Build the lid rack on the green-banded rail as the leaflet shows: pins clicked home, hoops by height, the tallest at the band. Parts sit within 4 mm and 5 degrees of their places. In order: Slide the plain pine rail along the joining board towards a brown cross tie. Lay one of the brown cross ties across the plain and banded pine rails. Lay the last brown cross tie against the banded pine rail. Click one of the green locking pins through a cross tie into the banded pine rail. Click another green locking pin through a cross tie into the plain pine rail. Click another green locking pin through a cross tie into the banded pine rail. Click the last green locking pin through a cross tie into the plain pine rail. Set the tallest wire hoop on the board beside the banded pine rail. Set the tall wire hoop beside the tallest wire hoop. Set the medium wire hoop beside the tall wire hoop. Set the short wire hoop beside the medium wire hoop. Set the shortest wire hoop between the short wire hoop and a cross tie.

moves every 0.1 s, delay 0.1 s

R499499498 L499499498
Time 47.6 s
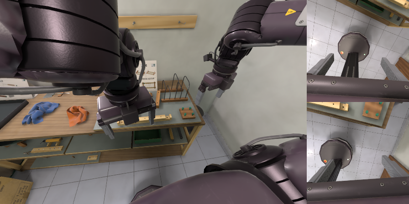C544 R560577333500600500591500540110e601498269 L485568291500600500591500540110e430482232

R499496499 L499497498
R500489499e499490501 L500490499e501491501
R500481498e500482501 L500482499e501482501
R499477498e500478501 L500477498e501478501
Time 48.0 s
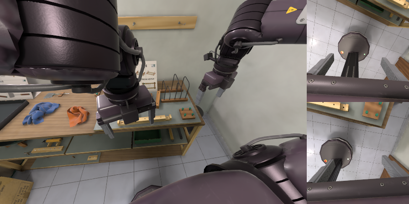C544 R561576333500600500591500540110e601499268 L485567291500600500591500540110e430484232

R499478498e499479502 L499478497e501479501
R499481499e500480503 L499481498e500480502
R499489499e501487503 L499489499e500487503
hold
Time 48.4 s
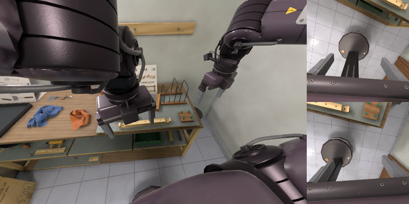C544 R560576333500600500591500540110e601498269 L485567291500600500591500540110e430483232

hold
R500499498
hold
hold
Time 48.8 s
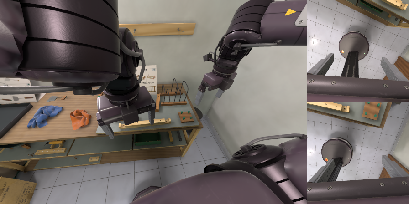C544 R560577332500600500591500540110e601498269 L485568290500600500591500540110e430482232

B502501500
B508504501
B516508503
B523512505
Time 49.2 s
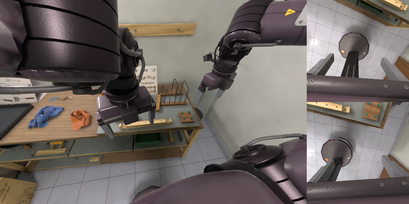C544 R560577333499600500591501540110e601498269 L485568291500600500591500540110e429483233

B530516506
B537520507
B543523508
L499500499 B547525509
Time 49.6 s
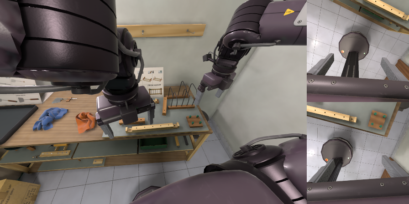C544 R560577333500600500591500540110e603498267 L484568291500600500591500540110e431483231

B549526509
B551527510
B553528510
B553528510
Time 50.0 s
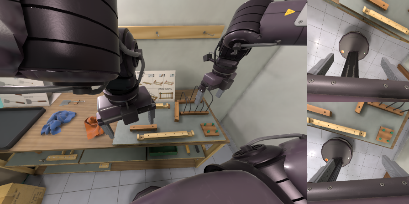C544 R560577333500600500591500540110e604498266 L485568291500600500591500540110e432482231

B552527509
B549526509
B545524509
B541521508
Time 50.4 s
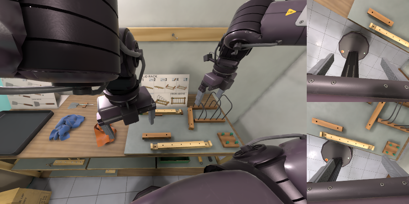C545 R561577332500600499591500540110e604498266 L485568290500600500591500540110e432482230

B536518507
B529515505
B522512504
B515508503
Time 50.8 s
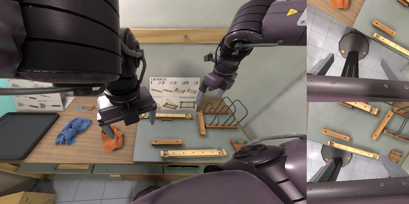C545 R561577332500600500591500540110e603498266 L486568290500600500591500540110e432482231

B507504502
L501499497
hold
hold
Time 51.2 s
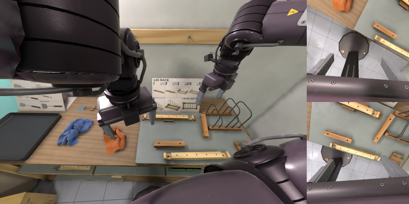C544 R561577332500600500591500540110e602498268 L486568290500600500591500540110e430482232

hold
hold
hold
hold
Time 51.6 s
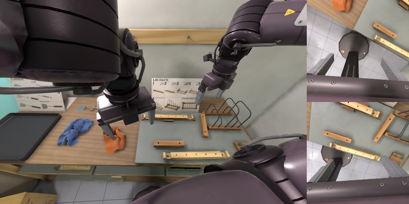C544 R560577333500600500591500540110e601498269 L485568291500600500591500540110e430482232

hold
hold
R500510494500495500460 L489503497500497500500
R501523490500490500460 L475508495500493500500
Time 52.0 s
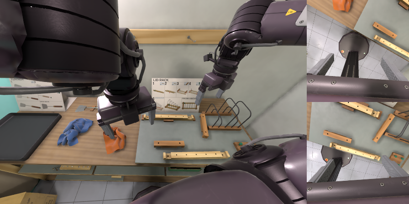C544 R560577332500600500591500541110e601498269 L485568290500600500591500541110e429482233

R502537485500483500460 L461512493500488500500
R502548480500478500500 L450516491500485500500
R503554477501476500460e513517504 L444518489500483500500e459515490
R503555477501475500464e510514506 L443518489500483500500e455522492
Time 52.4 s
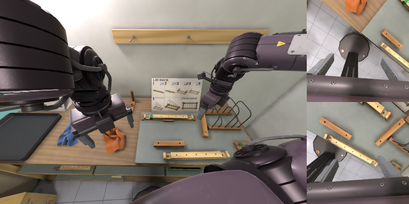C544 R562596326500600499576501565085e607504269 L466574287500600500582500558110e419485228

R503555477501475500500e507513511 L443518490500483500500e458524490
R504556478500475500500e506514515 L443518490500482501500e460528489
R504556478500475500500e505516520 L443518490500482501500e465527485
R504555477501475500500 L443519490500483501500
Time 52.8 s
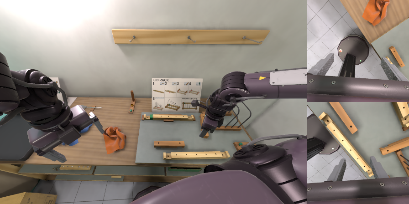C544 R564621317499600499546501589056e611510274 L442582283501600500563500577110e399496223

R504555477501475500500 L442518490500483501500
R504554478501476500500 L442518489500482501500
R504550481501478499500 L442518490500482501500
R503543485501482499500 L444518491500483501500e486520480
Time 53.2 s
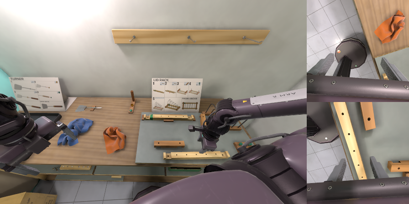C544 R566646307499600500510500599056e613521284 L417591279501600500541500591110e388507212

R502532491500490500500 L448516491500484501500
R501521495500496500500 L455513492500486502500
R500510498 L466509494500490502500
L478506496501494501500
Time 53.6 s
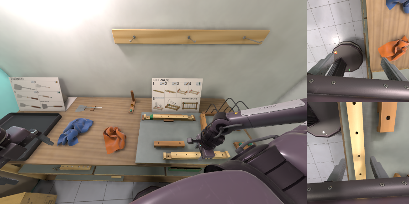C544 R566659304500600500496500600056e616534289 L396598275501600499519500598110e382517204

L489502498501497501500
hold
hold
L500499500
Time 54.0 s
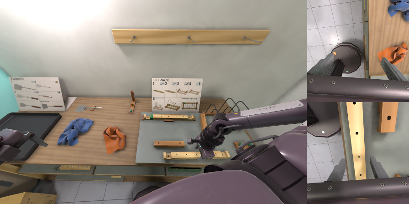C544 R566659304500600500497500600056e616535289 L392599275500600500516500599110e381519202

L500499499500500500500
hold
R500499499
R500498498 L500500499
hold
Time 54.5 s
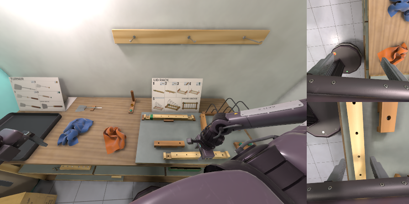C544 R566659304500600500497500600056e616535289 L392599275500600500516500599110e381519202

hold
hold
R500507501
R499515502
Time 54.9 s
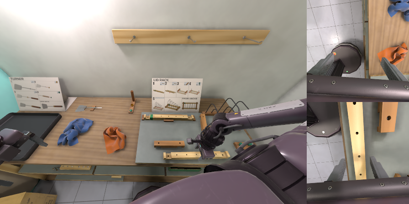C544 R566659304500600500497500600056e616535289 L392599275500600500516500599110e381519202

R500518502
R501517500
R501516499
R500513499
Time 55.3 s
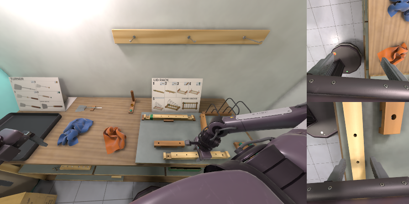C544 R566667305500600500497500600056e618543289 L392599275500600500516500599110e381519202

R500507498
hold
hold
R500499499500501500460
R500499500500501500460
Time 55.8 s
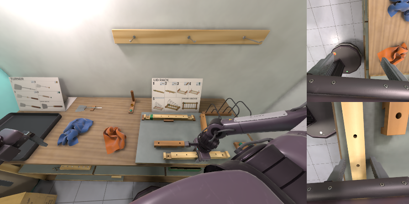C544 R566670305500600500497500600056e618547290 L392599275500600500516500599110e381519202

R500499500500500500460
hold
hold
R500499499501500500460
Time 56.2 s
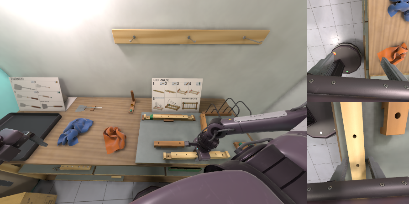C544 R566670305500600500497500600040e618547289 L392599275500600500516500599110e381519202

hold
R500500499500500500500
hold
hold
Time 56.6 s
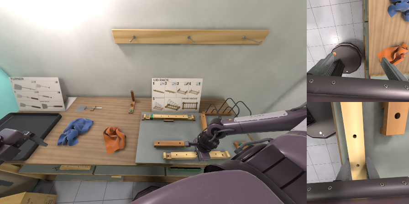C544 R566670305500600500497500600032e618547290 L392599275500600500516500599110e381519202

hold
hold
R500489499
R500476499
R500465499
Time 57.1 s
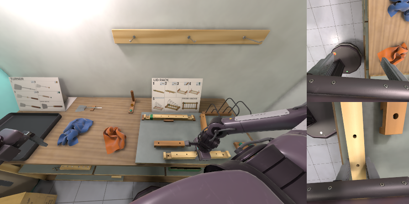C544 R566666305500600500497500600032e618545289 L392599275500600500516500599110e381519202

R499460501
R491468509
R482481518
R476492525
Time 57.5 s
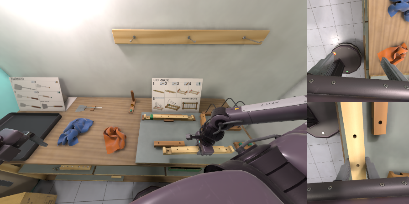C544 R563652308500600500497500600032e616532289 L392599275500600500516500599110e381519203

R475498528500501500500
R475501528500502500500
R475501526e487571510
R477500521e483539518
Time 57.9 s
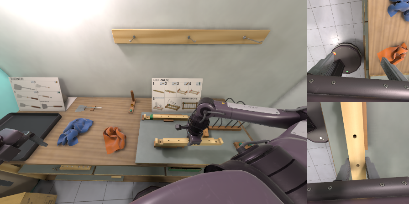C544 R552652319500600500499500600032e617560290 L392599275500600500516500599110e381519202

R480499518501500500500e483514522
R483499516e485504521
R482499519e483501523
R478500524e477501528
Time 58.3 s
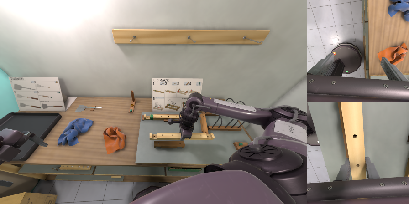C544 R544652328500600500499500600032e610570298 L392599275500600500516500599110e381519202

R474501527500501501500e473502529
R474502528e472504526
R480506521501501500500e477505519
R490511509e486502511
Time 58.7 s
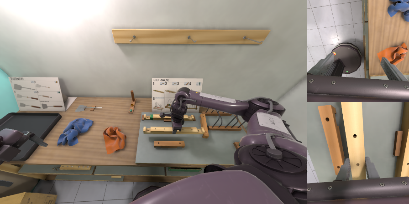C544 R533653340500600499500501600027e600571309 L392599274500600500516500599110e381519202

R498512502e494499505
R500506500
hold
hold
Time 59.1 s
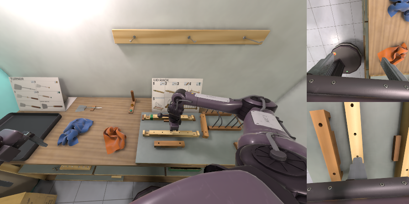C544 R531657341500600500501500600000e596571313 L392599274500600500516500599110e381519202

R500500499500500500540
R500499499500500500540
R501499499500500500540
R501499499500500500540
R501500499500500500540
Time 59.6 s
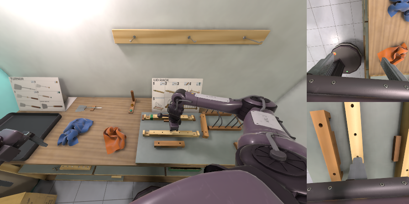C544 R531657341500600500501500600000e596571312 L392600274500600500516500599110e381519202

R500499499500500500540
R500499499500500500537
hold
hold
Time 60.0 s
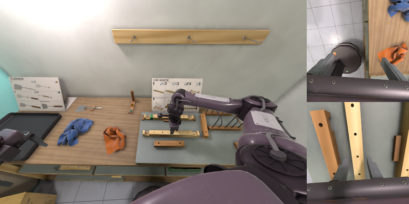C544 R531657341500600500501500600048e596571312 L392599274500600500516500599110e381519202

hold
R501500499
R501506499
R501514499e497499503
R501519498e496500503
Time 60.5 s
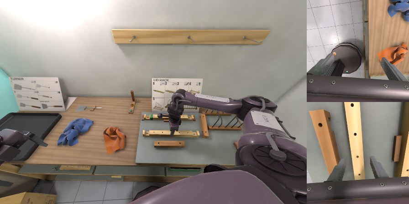C544 R531659341500600500501500600056e596572312 L392599274500600500516500599110e381519202

R501520499e496504502
R501519498
R500515499
R500508499
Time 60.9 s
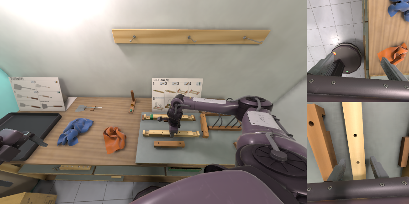C544 R531667341500600500501500600056e595572313 L392599274500600500516500599110e381519202

hold
R501500499
R501500499500499500460
R501499499500499500460
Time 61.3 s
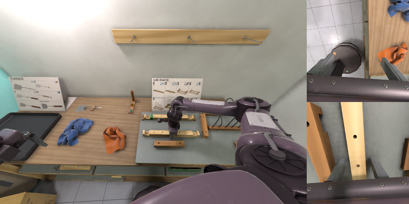C544 R531670341500600500500500600056e594573313 L392599274500600500516500599110e381519202

R500499499500500500460
hold
hold
R500499500500500500460
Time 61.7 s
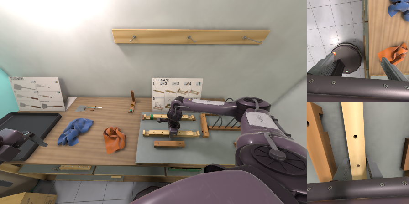C544 R531670341500600500500500600034e594573313 L392599274500600500516500599110e381519202

hold
hold
hold
hold
R501499499
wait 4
R499495499
R498493498501501500500
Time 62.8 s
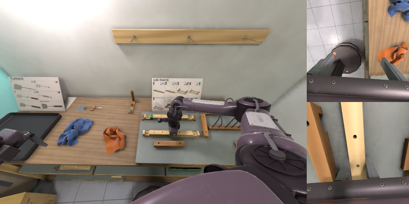C544 R531670341500600500500500600032e594573313 L392599274500600500516500599110e381519202

R499498499
R500504499500500500518
R500504499
hold
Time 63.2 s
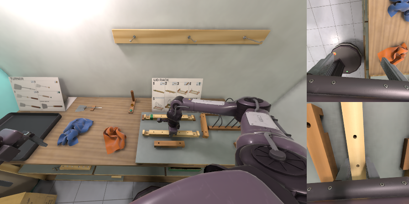C544 R531669341500600500501500600032e594573313 L392599274500600500516500599110e381519202

hold
hold
hold
hold
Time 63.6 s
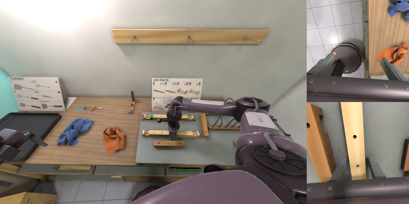C544 R531670341500600500501500600050e594574313 L392599274500600500516500599110e381519202

hold
hold
hold
R501500499
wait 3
R501488499
R501477497
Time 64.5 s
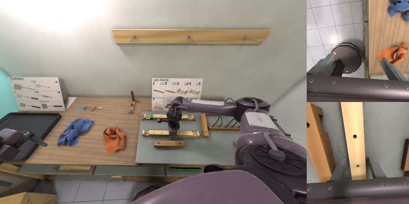C544 R531669340500600500500500600050e594574313 L392599274500600500516500599110e381519202

R500472488
R500474476500500500506e509487497
R500484465500499500500
R500496459
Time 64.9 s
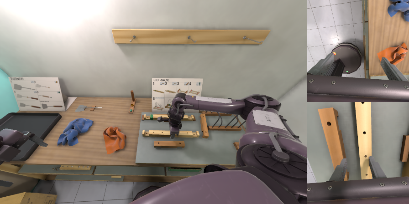C544 R531658333500600501500499600050e598569312 L392600274500600500516500599110e381519202

R500503467
R500505481
R501504492
hold
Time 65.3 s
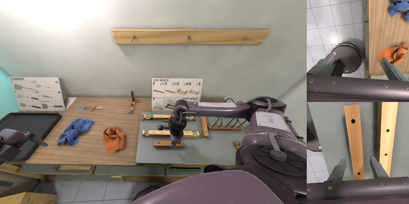C544 R531660322500600500500500600056e600569310 L392600275500600500516500599110e381519202

R500499499
hold
R500500499
R500506499
R499513499
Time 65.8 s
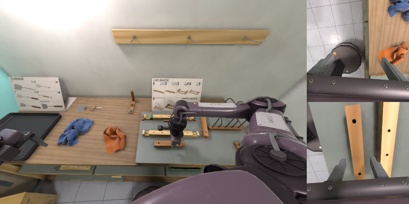C544 R531660322500600500500500600056e600569310 L392600275500600500516500599110e381519202

R499516499
R501516499
R501514499
R501512499
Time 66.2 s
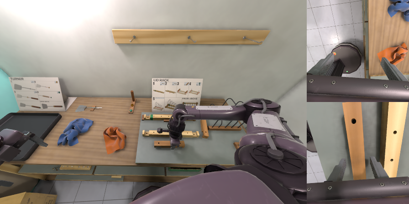C544 R531667321500600500500500600056e599572310 L392600275500600500516500599110e381519202

R500506499
hold
hold
R501500500500500500460
R501500500500500500460
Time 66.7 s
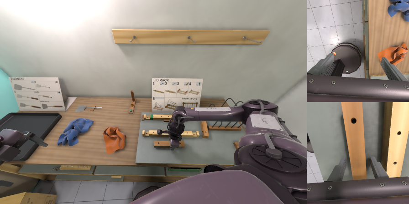C544 R531670321500600500500500600056e598573310 L392600275500600500516500599110e381519202

R500499499500499500460
R500499499
hold
R501500499500501500460
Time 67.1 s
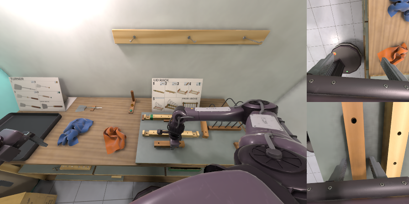C544 R531670321500600500499500600045e598573310 L392600275500600500516500599110e381519202

R501499499500501500468
hold
hold
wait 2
R500500499
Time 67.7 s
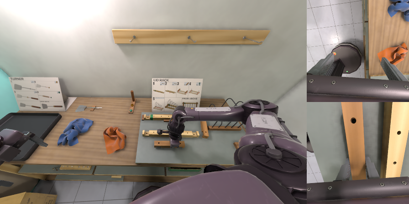C544 R531670322500600500500500600032e598573310 L392600275500600500516500599110e381519202

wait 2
R500489499
R500477500
R497469503500504500500
R492468506500509500500e495488509
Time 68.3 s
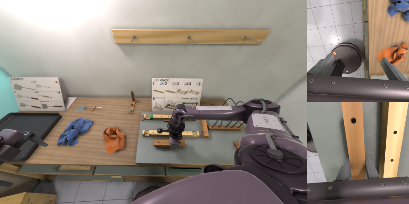C544 R531665321500600500500500600032e599572310 L392600275500600500516500599110e381519202

R483478513500519500500e483487518
R474491520500528500500e473489524
R470498523500531500500e467490525
R470499523500532500500e466488523
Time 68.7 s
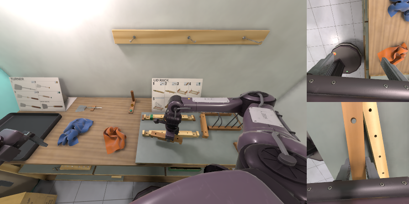C544 R523656327500600500527500596032e592567317 L392600275500600500516500599110e381519202

R471498523500533500500e465490520
R471498523501533500500e465492517
R471498523501532500500e466495514
R471498523500532501500e467499511
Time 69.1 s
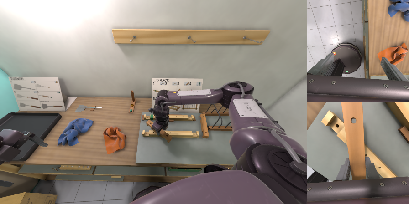C544 R510656338501600500570500572032e578562325 L392600274500600500516500599110e381519202

R471498523500533501500
R472498523501532500500
R475499520501529500500
R478498517501525501500
